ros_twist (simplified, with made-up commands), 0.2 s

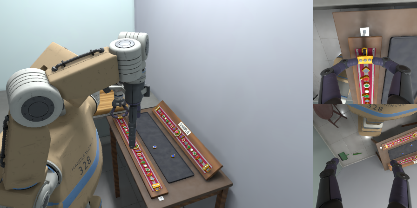R 280 -98 540, 0 0 -100, 0 100 0, 126, tips 0 -74 146, 0 74 147. L 67 738 36, 0 0 -100, 90 43 0, 30, tips 0 24 131, 0 -22 131. Base. Camera 357 -689 947, -3 87 -49, 100 4 2

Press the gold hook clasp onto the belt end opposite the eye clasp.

right_twist: {linear: {x: 0.000, y: 0.000, z: 0.000}, angular: {x: 0.00, y: 0.00, z: 0.00}}
right_gripper: {position: 0.126}
right_thumb: {thumb_x: 0.000, thumb_y: 0.000, thumb_z: 0.000}
right_index: {index_x: 0.000, index_y: 0.000, index_z: 0.000}
left_twist: {linear: {x: 0.001, y: 0.003, z: -0.025}, angular: {x: 0.00, y: 0.00, z: 0.00}}
left_gripper: {position: 0.015}
left_thumb: {thumb_x: 0.000, thumb_y: 0.000, thumb_z: 0.000}
left_index: {index_x: 0.000, index_y: 0.000, index_z: 0.000}
cmd_vel: {linear: {x: 0.000, y: 0.000}, angular: {z: 0.00}}
